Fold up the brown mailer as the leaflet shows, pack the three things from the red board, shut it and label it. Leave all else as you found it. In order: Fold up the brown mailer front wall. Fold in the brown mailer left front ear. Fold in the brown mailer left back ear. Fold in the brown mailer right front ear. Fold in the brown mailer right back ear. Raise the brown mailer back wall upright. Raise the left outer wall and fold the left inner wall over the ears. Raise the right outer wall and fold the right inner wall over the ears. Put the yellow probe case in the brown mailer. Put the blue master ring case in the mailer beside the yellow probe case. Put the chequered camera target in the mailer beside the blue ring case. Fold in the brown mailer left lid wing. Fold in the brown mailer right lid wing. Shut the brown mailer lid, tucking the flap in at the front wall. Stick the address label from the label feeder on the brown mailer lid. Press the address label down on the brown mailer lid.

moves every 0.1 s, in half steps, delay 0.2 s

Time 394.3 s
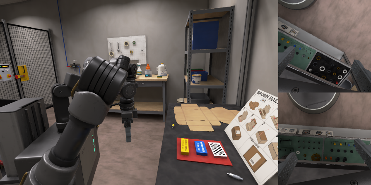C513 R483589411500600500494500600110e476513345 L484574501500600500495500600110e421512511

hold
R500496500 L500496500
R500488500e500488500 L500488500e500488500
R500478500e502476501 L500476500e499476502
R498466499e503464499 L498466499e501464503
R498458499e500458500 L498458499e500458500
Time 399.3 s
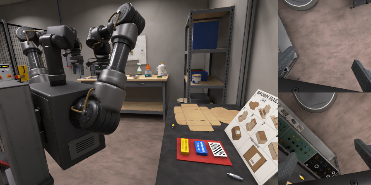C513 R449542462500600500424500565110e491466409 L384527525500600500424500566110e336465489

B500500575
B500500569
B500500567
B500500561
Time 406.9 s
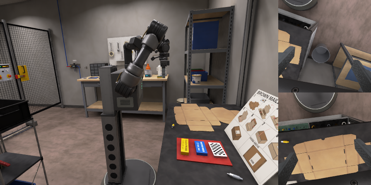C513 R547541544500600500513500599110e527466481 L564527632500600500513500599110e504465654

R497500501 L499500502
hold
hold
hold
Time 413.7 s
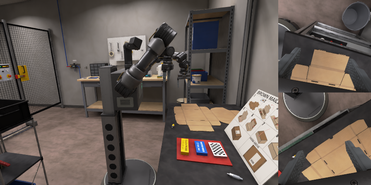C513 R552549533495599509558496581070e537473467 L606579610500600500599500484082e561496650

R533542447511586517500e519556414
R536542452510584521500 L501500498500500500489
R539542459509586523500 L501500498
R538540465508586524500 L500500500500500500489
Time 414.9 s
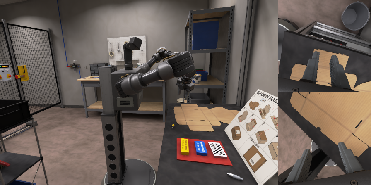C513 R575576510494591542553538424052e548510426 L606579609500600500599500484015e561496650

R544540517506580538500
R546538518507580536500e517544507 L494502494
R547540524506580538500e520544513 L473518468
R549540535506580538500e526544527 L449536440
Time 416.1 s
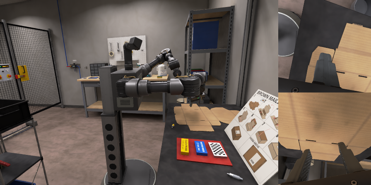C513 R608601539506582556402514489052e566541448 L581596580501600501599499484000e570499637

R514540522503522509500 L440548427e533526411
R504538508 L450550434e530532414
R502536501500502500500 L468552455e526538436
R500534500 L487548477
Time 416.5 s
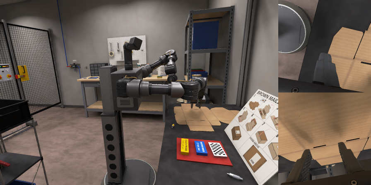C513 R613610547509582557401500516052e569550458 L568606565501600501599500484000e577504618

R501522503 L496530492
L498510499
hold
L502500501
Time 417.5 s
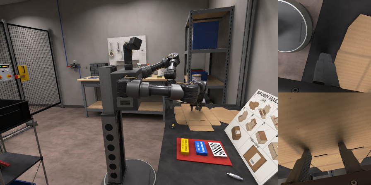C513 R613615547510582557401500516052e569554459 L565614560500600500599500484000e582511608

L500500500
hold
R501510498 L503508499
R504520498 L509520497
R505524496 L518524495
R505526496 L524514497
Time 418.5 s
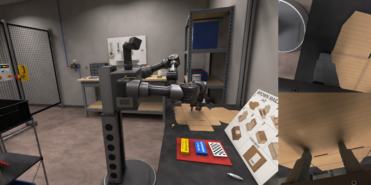C513 R613615547510581558401500517052e569554459 L569617559500600500599500484000e583514608

L514474497
L516470498
L506476499
L487490501
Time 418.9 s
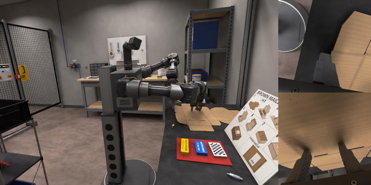C513 R613615547510581558401500517052e569554459 L569613559500600501599500484000e582511609

L479516503e501502491
L489540502
L507544500
L524526497
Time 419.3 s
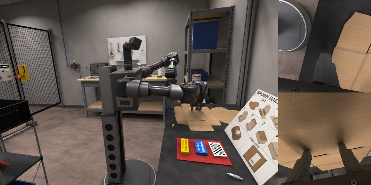C513 R613615547510581558401500517052e569554459 L566613559501600500599499484000e581509609

L528502497499500494500
L520486499497500483500
L521478497494500472500
L524474497495500468500
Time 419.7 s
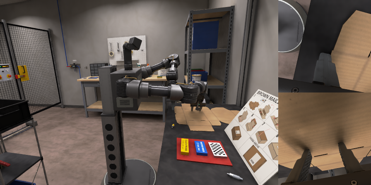C513 R614615546510581558401500517052e569554458 L569617559503600500599497484000e583514608

L527472496495498468500
R498526499 L529470495495498468500
L535470494495500471500
L539474495496500478500
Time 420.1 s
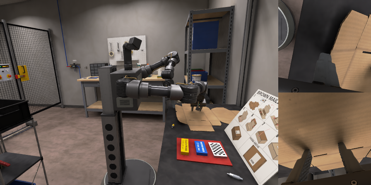C513 R614615546510581558401500517051e569555458 L572611559524597496596476484000e580508604

L549478492490500486500e494486520
L564482490480502494500e502506576
L578494487471504500500
L583510488469504503500
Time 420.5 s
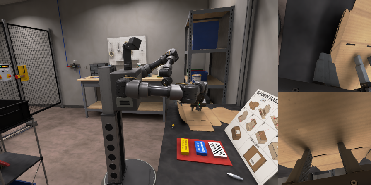C513 R614615546511581558401501517050e569554459 L577604558536593491592463485000e578502603

L579522490474502502500
L568526492483502501500
L551528495490502501500
L530520498
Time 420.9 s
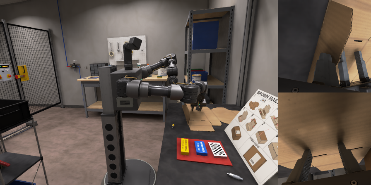C513 R614615546510581558401500517050e569554458 L592605555533590472592463489000e580512626

L495500504501500506500
L456476509504500515500e487460494
L427476512507502522500
L416496514507502526500
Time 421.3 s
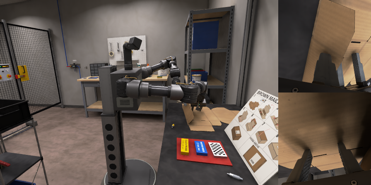C513 R614615546510581558401500517050e569554458 L594607555530591470593466489000e581518630

L434514531503502524500
L470520559503502517500
L496520582502502511500
L511518589500502507500e466522595
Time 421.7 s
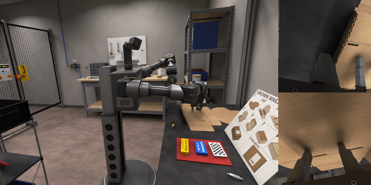C513 R614615546510581558401500517050e569554459 L579606560515595473597481487000e578513632

L512514568501500506500
L510508533501500503500
hold
hold
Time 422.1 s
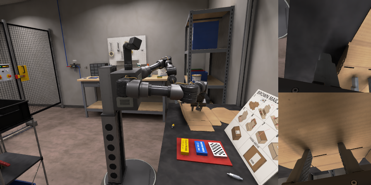C513 R614615546510581558401500517050e569554458 L580609576510596474598486486000e573517649

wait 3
L504502501
hold
L504502501
hold
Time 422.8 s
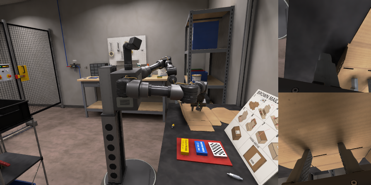C513 R614615546510581558401500517050e569554459 L581609576510596474598486486000e572517650

hold
L528504502499502502500
L550504500
L559502494492502502500
L559498484486502503500
L557498475481502504500
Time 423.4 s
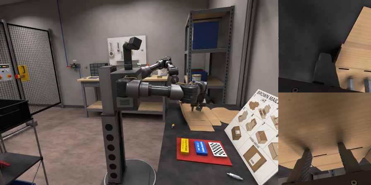C513 R614615546510581558401500517050e569554459 L586609576509596473598486485000e573519650

L552496465476502503500
L541496453474502502500e505524503
L529494445474502502500
L514494440473500504500
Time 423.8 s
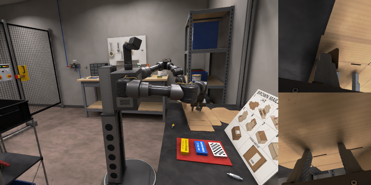C513 R614615546510581558401500517050e569554459 L597608571506592461598487485000e573524653

L500498438473500504500
L485506442476502503500
L478510447482502502500
L467516456
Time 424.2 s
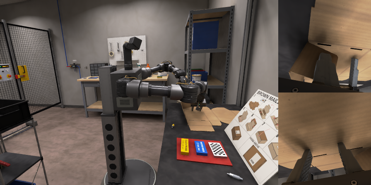C513 R614615546510581558401500517050e569554459 L599607558503583444598487487000e575530652

L463520466e511512483
L476514482e507504490
L497506498498502499500e501498496
L526492519504510491500e495484504
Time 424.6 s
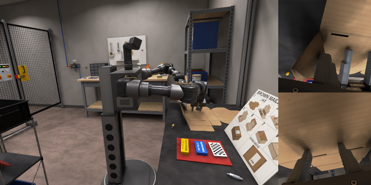C513 R614615546510581558401500517050e569554459 L592610549502578438598487487000e577535650

L547484538511520483500
L544484546515528481500
L528494548517532485500
L521498548518532488500
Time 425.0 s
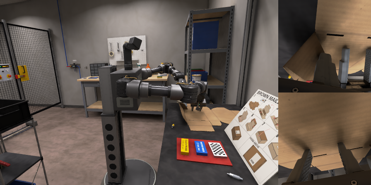C513 R614615546510581558401500517050e569554458 L596608552503580440596481479000e576532650

L520500547517532489500
L521504545515532488500
L522506543515532488500
L523504542514534490500e500470486
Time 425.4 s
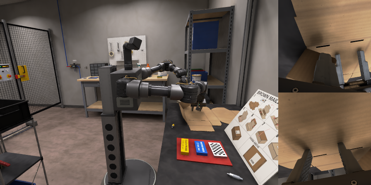C513 R614615546510581558401500517050e569554459 L601607562499586450586475455000e575526650

L524504540516534491500
L526504541516534491500
L523506542514532490500
L523504542514532490500
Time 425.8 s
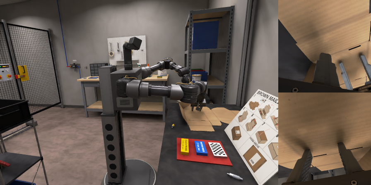C513 R614615546510581558401500517050e569554459 L605607571495591460569474432000e575521647

L525504543514534490500
L526504541514534490500e504494486
L525506543516534491500e505498489
L523506542516532491500e505502489
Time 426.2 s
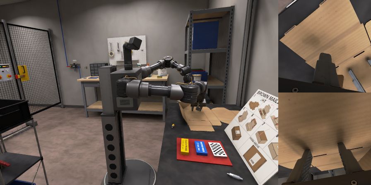C513 R614615546510581558401500517050e569554458 L610608580493595471548477415000e575517644

L524504540514534490500e504498491
L525508538514534490500e505500489
L524512535514534490500e507506490
L523518534516534491500e508510488
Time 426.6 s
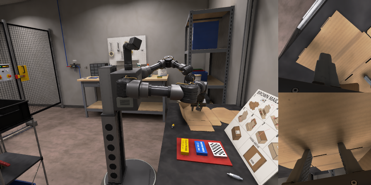C513 R614615546510581558401500517050e569554459 L614609589495598482524484404000e576517642

L522522529514534493500e510512485
L521530523516534494500e514522483
L518534519515532496500e513518480
L512524511508520498500
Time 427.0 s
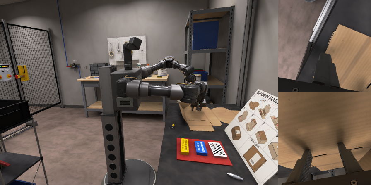C513 R614615546510581558401500517050e569554458 L619611596498600493498493400000e578518639

hold
hold
hold
L503508499
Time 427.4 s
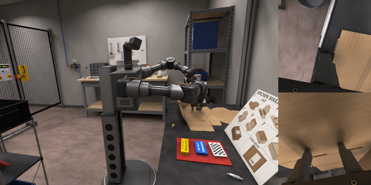C513 R614615546510581558401500517050e569554459 L621616598500600500482500402000e580521636

L502514497
L501514488
L501506481
L501498484
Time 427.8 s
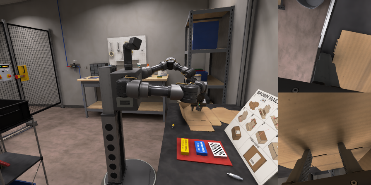C513 R614615546510581558401500517050e569554459 L620617597500600500483500402000e580522636

L501490491
L502480489498500499500
L501476488
L500472486
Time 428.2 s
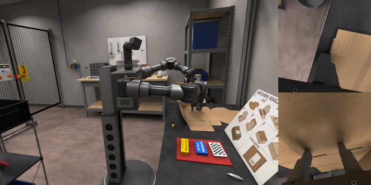C513 R614615546510581558401500517050e569554458 L620616596500600501483501401000e580521634

L501470484
L500468478
L498468470
L497470462
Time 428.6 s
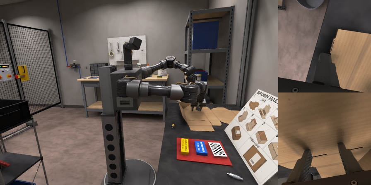C513 R614615546510581558401500517050e569554459 L620610594501600501483501401000e579518634

L497476465
L503496499
L516518534
L548524518
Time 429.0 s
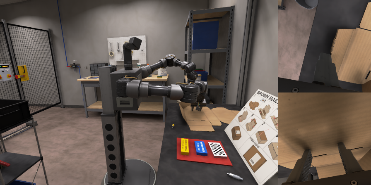C513 R614615546510581558401500517050e569554459 L619603589501600501483501401000e579513631

L577518474
L589518442
L586524432
L564540429
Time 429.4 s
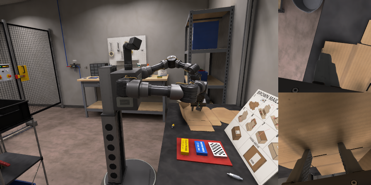C513 R614615546510581558401500517050e569554458 L630607589500600500483500401000e582517626

L542552429
L522540452
hold
L506504499
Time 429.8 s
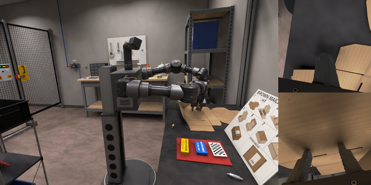C513 R614615546510581558401500517050e569554458 L641615574500600500483500402000e586527602

hold
hold
hold
hold
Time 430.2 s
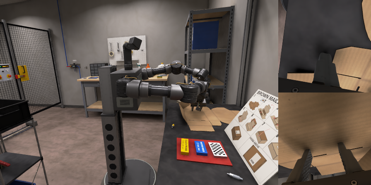C513 R614615546510581558401500517050e569554458 L642616574500600500483500401000e587529599

L501510498
L501516496
L501514488
L499506483
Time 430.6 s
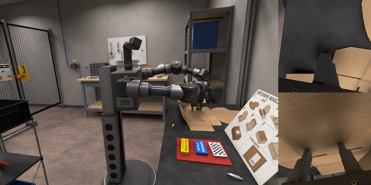C513 R614615546510581558401500517050e569554459 L641617573501600500483500401000e587530600

L500496486
L500490493
L501482491
L499478490
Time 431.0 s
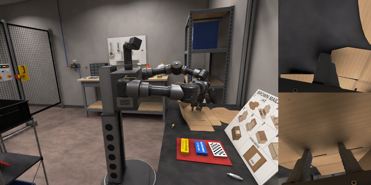C513 R614615546510581558401500517050e569554458 L641617571501600501483501401000e587530598

L501474488
L499476490
L502486504
L506506521
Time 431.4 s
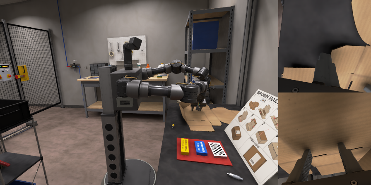C513 R614615546510581558401500517050e569554459 L641612570501600501483501401000e586527597

L507530522499500502500
L503548509
L501538491
L500514478497500501500
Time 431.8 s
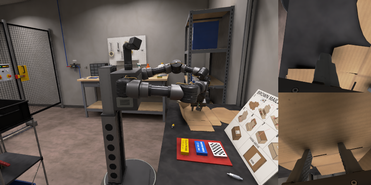C513 R614615546510581558401500517050e569554459 L641614573500600500483500402000e586527599

L500494478489500502500
L499484483478500504500
L499478480470502506500
L497474476465502506500
